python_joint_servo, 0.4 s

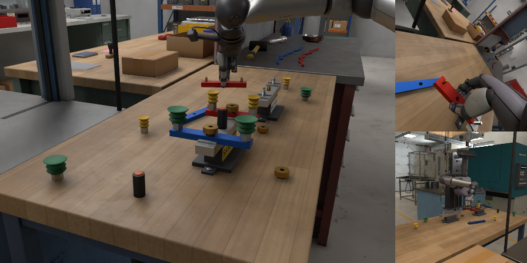R joints 133 72 42 101 65 91 -74, 468 -429 986, 0 1 -100, 16 -99 -1, 19, tips 13 24 104, 19 55 105, 5 55 105, -8 36 47. Torso joints 772. Base. Camera 288 456 1204, 25 -90 -37, -96 -27 2
arm.servo_j([2.323, 1.264, 0.737, 1.760, 1.133, 1.591, -1.297])
arm.gripper.move(0.019)
arm.move_thumb(0.013, 0.024, 0.104)
arm.move_index(0.019, 0.055, 0.105)
arm.move_middle(0.005, 0.055, 0.105)
arm.move_ring(-0.008, 0.036, 0.047)
torso.move(0.772)
base.move(0.000, 0.000, 0.000)

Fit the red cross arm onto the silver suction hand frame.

arm.servo_j([2.503, 1.587, 0.739, 1.696, 0.919, 1.729, -1.528])
arm.gripper.move(0.004)
arm.move_thumb(0.015, 0.044, 0.097)
arm.move_index(0.018, 0.043, 0.102)
arm.move_middle(0.005, 0.046, 0.101)
